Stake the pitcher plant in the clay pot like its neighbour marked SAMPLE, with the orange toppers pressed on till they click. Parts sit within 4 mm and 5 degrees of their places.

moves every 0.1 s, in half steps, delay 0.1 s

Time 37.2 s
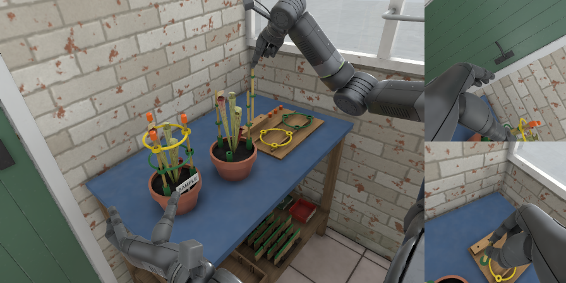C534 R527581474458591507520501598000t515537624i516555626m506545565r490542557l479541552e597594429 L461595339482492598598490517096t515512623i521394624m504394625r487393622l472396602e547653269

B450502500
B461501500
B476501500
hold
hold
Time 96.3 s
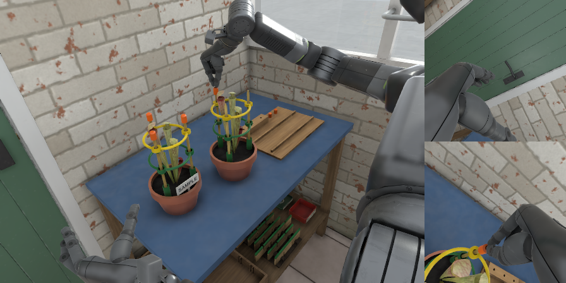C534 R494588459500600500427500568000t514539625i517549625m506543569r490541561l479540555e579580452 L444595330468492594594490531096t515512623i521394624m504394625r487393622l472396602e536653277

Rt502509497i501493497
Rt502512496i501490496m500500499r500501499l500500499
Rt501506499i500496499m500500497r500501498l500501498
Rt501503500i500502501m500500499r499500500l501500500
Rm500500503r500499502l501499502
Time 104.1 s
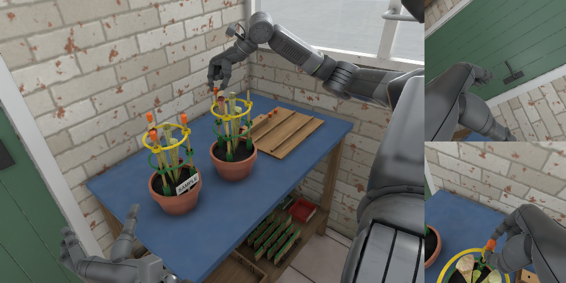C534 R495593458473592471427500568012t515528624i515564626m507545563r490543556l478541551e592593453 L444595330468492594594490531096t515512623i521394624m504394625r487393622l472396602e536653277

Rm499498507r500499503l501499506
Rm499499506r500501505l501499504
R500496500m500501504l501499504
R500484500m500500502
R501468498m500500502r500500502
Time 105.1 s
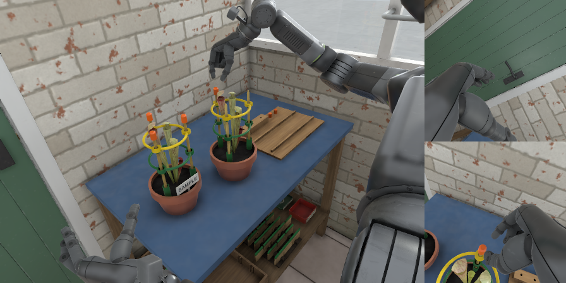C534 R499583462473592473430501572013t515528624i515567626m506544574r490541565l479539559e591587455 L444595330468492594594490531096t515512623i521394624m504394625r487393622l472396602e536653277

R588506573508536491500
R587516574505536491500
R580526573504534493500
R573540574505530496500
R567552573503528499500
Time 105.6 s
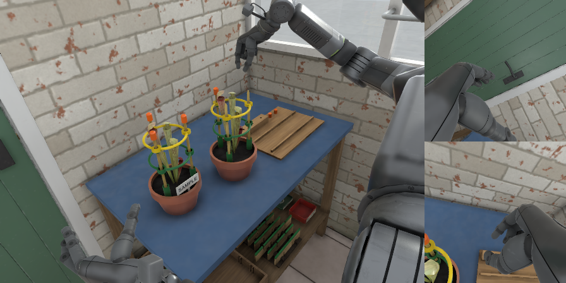C534 R519585480474596486454501589013t515528624i515567626m506544574r490540566l479539559e607585457 L444595330468492594594490531096t515512623i521394624m504394625r487393622l472396602e536653277

R562562572502528501500
R557568569501526503500
R554572567501524503500
R554574567500524504500e555504488
R554574567500526504500
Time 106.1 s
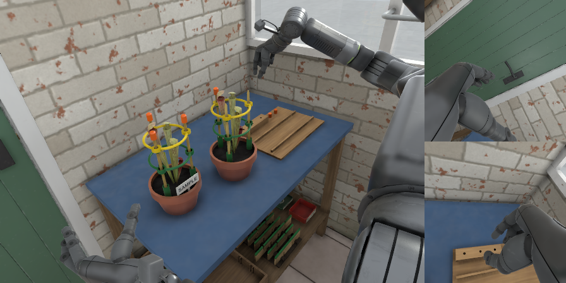C534 R534600498471595493475499597013t515528624i515567626m506544574r490540566l479539559e622588454 L444594330468492594594490531096t515512623i521394624m504394625r487393622l472396602e536653277

R554574567500526504500
R552572566500524504500
R552572566500524504500
R553574569500524504500
R551574568500526504500
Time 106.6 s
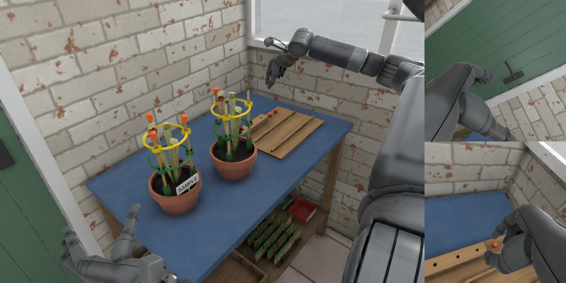C534 R547619515466594498495500600013t515528624i515567626m506544574r490540566l479539559e632590452 L445594330468492594594490531096t515512623i521394624m504394625r487393622l472396602e536653276

R552572566502526505500
R552572566502524505500
R551574564500524504500
R545574558501522503500
R533574544501516503500
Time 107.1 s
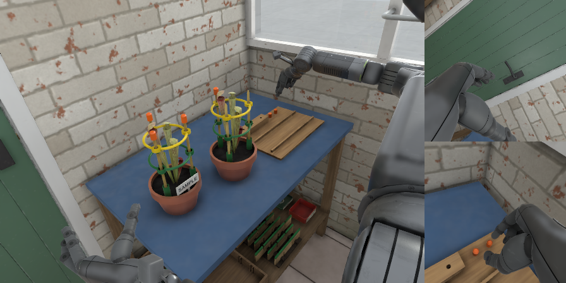C534 R560637532462592505515501599013t515528624i515567626m506544574r490540566l479539559e632595450 L445594330468492594594490531096t515512623i521394624m504394625r487393622l472396602e536653276

R523570529502510501500
R511560513500506500500e483518497
R504544505
R499522502
R498508499
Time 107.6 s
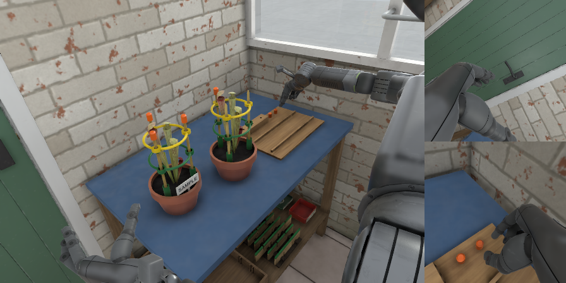C534 R565653539462592508524501597013t515528624i515567626m506544574r490540566l479539559e627600450 L444594330468492594594490531096t515512623i521394624m504394625r487393622l472396602e536653276

hold
R499498497
hold
R496502500
R489514507503500499500
R483526513
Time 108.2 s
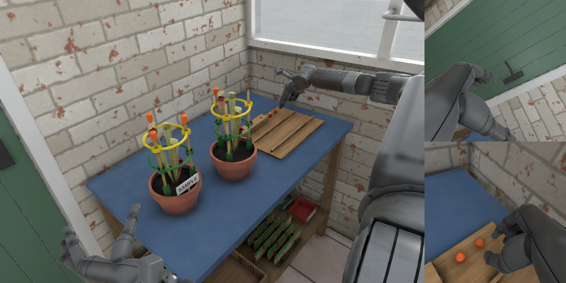C534 R565655539462592509524501597013t515528624i515567626m506544574r490540566l479539559e626601450 L444594330468492594594490531096t515512623i521394624m504394625r487393622l472396602e536653276

R480532514
R480530511502502501500
R483526506
R487518502
R494508499
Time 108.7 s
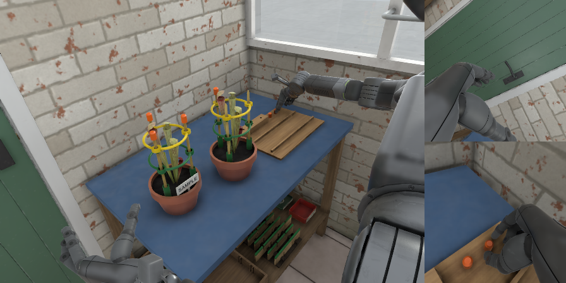C534 R561662542462592510525500597013t515528624i515567626m506544574r490540566l479539559e618605450 L444595330468492594594490531096t515512623i521394624m504394625r487393622l472396602e536653276

hold
hold
hold
Rt500504500i500494500
hold
Rt500504500i500493499
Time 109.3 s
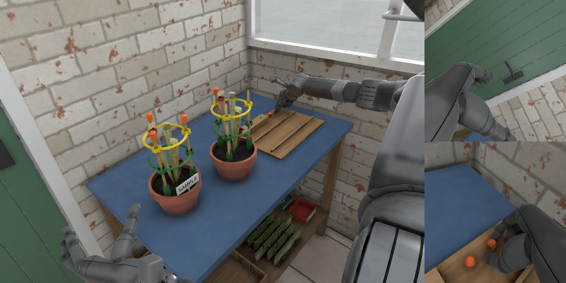C534 R560664542462592510525499597011t515528624i515565626m506544574r490540566l479539559e617606449 L444594330468492594594490531096t515512623i521394624m504394625r487393622l472396602e536653276

Rt500504500i501493499
Rt500504500i501494500
Rt500502499i500497499
Rt501507497i501493497m500500497r500500498l500500498
Rt501508497r500500497l501500497
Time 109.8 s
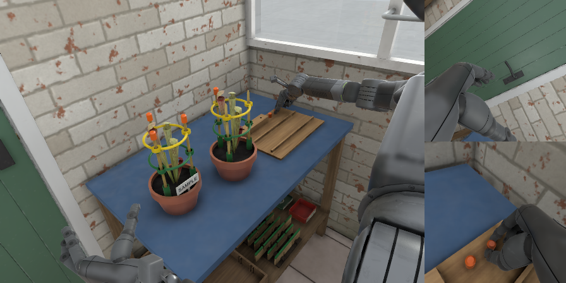C534 R560663542462592510525499597005t515532625i516559626m506544574r490540566l479539559e617606449 L444594330468492594594490531096t515512623i521394624m504394625r487393622l472396602e536653276

R498492499t501510498i501492498m500500497r500500497
R498476499t501509498m500500497r500500497l501501497
R498454496500498500500m500500497r500500497
R495434488498496499500m500500497r500500497l500500498
R488422472498490499500m500500497r500500497l500500498
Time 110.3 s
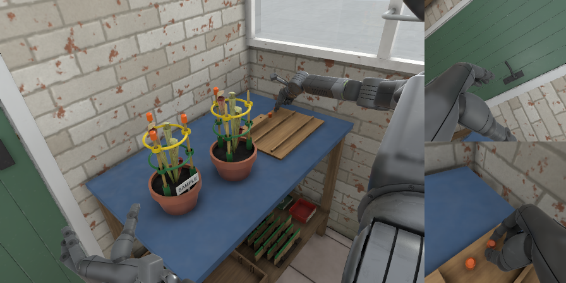C534 R560660542462592510524500597004t515533624i516559626m506544569r490540561l479540555e618604450 L444594330468492594594490531096t515512623i521394624m504394625r487393622l472396602e536653276

R478416450500484500500
R469416434500478500500m500500497r500501497l500501498
R465414425500474500500e553458500
R464416422498472499500m500500497
R462414421498472499500r499501499l500501499
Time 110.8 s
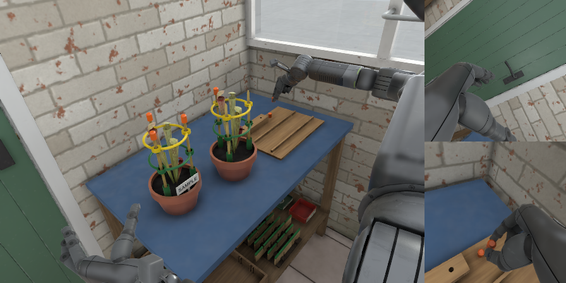C534 R555641531461592505511499599004t515533624i516559626m507544565r490541557l479540552e629597450 L444594330468492594594490531096t515512623i521394624m504394625r487393622l472396602e536653276

R462414421500472500500
R461414423499474502500
R463416424499474502500t501508498m500501499r500502499
R461416423497472501500
R463416424498472499500
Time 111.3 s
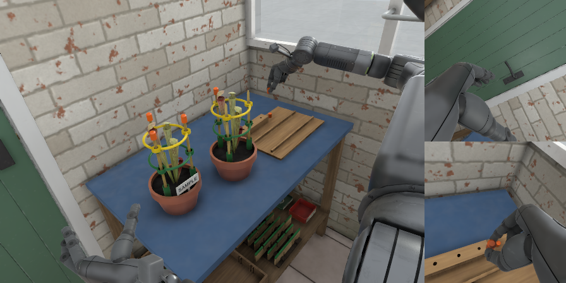C534 R546621512461592496489500599004t515533624i516559626m507544563r490542556l478541551e636589450 L445594330468492594594490531096t515512623i521394624m504394625r487393622l472396602e536653276

R461416423500472500500
R461414423500474500500
R460416420500474500500
R463416424498474499500
R463416424500472500500
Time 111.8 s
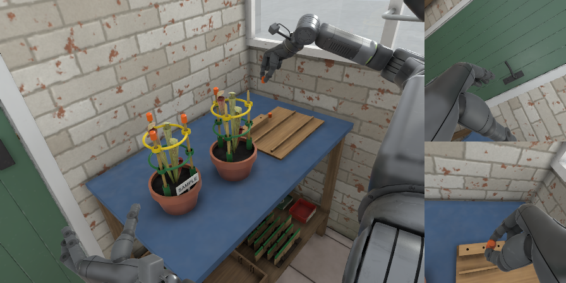C534 R538603495463592489470500595005t515532624i516558626m507545563r490543556l478541551e633586452 L445594330468492594594490531096t515512623i521394624m504394625r487393622l472396602e536653277

R461420423500472500500e457490515
R458430416500468500500
R459444415498464499500
R460462417499460502500
R462478421499458502500
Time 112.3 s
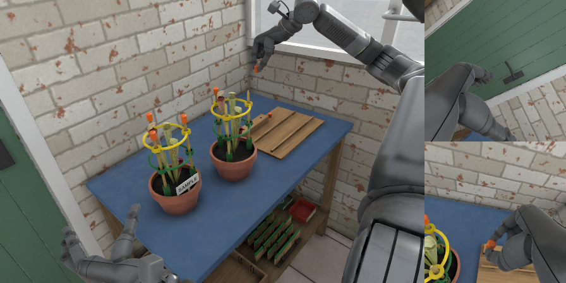C534 R529583473468592479445500583005t515532624i516558626m507545563r490543556l478541551e622584455 L444594330468492594594490531096t515512623i521394624m504394625r487393622l472396602e536653277

R465490425499458502500
R468500431500460500500
R473516443500468500500
R479528456500476500500
R489534475
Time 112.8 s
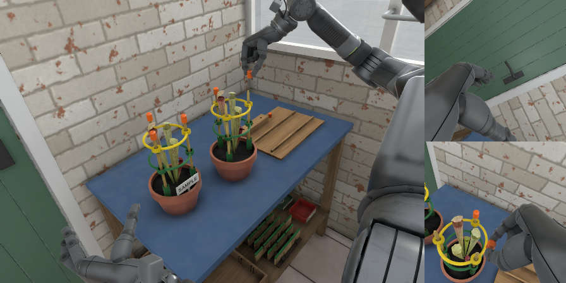C534 R521582456476592470421499561005t515532624i516558626m507545563r490543556l478541551e614586456 L444594330468492594594490531096t515512623i521394624m504394625r487393622l472396602e536653277

R496528491499494502500
R499518497
R500504500500500500500
hold
R498498499
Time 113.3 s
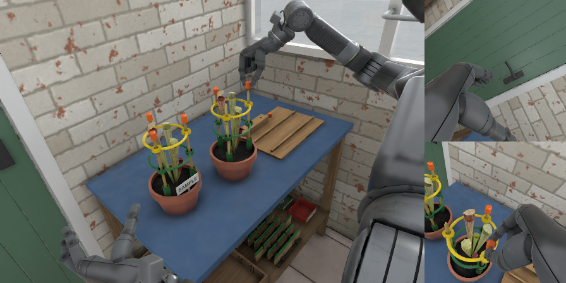C534 R520587453477592468417499556005t515532624i516558626m507545563r490543556l478541551e615589455 L444594330468492594594490531096t515512623i521394624m504394625r487393622l472396602e536653277

hold
R499504497
R499512497502500501500
R499518497
R499518497
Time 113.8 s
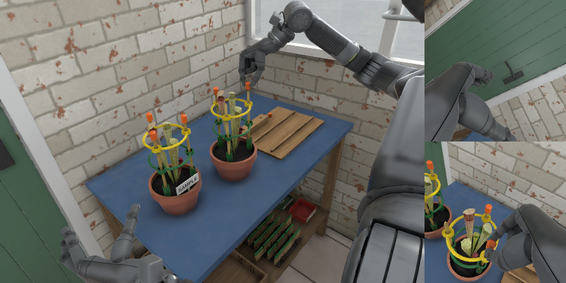C534 R520588452477592468417499556005t515532624i516558626m507545563r490543556l478541551e616589455 L444594330468492594594490531096t515512623i521394624m504394625r487393622l472396602e536653277

R498518499
R498516499
R498510499
hold
hold
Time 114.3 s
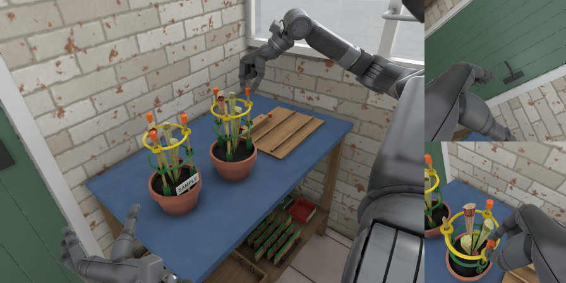C534 R520593452477592468417499556005t515532624i516558626m507545563r490543556l478541551e618591455 L444594330468492594594490531096t515512623i521394624m504394625r487393622l472396602e536653277

Rt500507498i501493497
Rt500503499i500497499
Rt500499500i500501500
Ri500501500
Rt501498500i500502500
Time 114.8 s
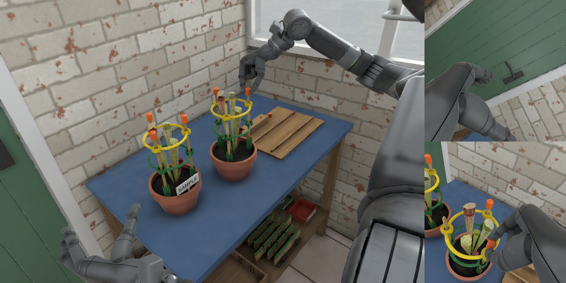C534 R520593452477592468417499556006t515532624i516559626m507545563r490543556l478541551e618591455 L444594330468492594594490531096t515512623i521394624m504394625r487393622l472396602e536653277

Rt500498500i499502500
Rt500497500i499503500
Rt500499500i500504500m500499503r500498502l500499502
Rt500501500i500503500m500498504r500499504l500499503
Rt500501500m500499508r500497504l501497504
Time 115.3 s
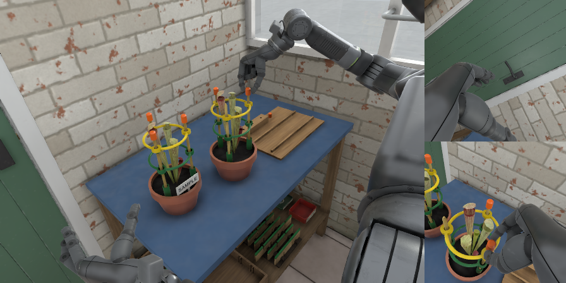C534 R520593452477592468417499556011t515528624i515563626m507545563r490543556l478541551e618591455 L444594330468492594594490531096t515512623i521394624m504394625r487393622l472396602e536653277

Rm500500505r500499505l501499505
R499496497504500498500m500500503r500500504
R499492497507500495500i500499500m500500502r500500504l500500503
R498488495515500490500r500499503
R498486495521500484500m499500502r500500502l500500502
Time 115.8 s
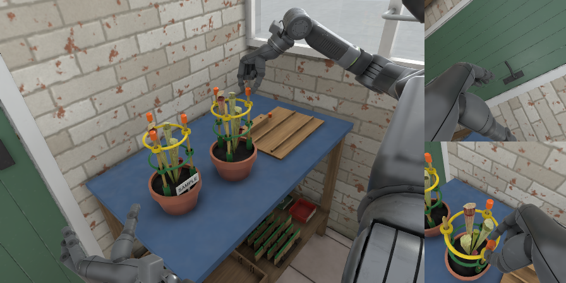C534 R520592452478593470417498556010t515529624i515565626m507543571r490541563l479539558e617590455 L444594330468492594594490531096t515512623i521394624m504394625r487393622l472396602e536653277

R495484493524500482500m499500502r500500502
R495482493528500479500m500500502r500500501
R495482493527500481500m500500502
R497482494524500482500
R498486495518500485500
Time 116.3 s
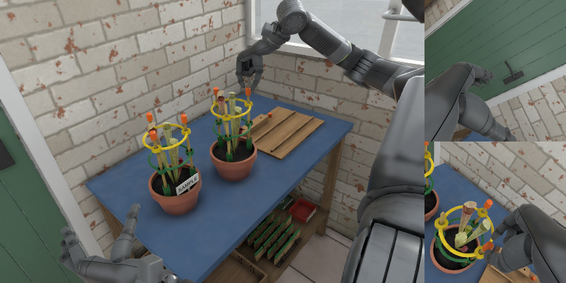C534 R520589452492599490417499556010t515529624i515564626m506543574r490540566l478539560e607586456 L444595330468492594594490531096t515512623i521394624m504394625r487393622l472396602e536653277

R500490496513500489500
R499494497507500495500
hold
hold
hold
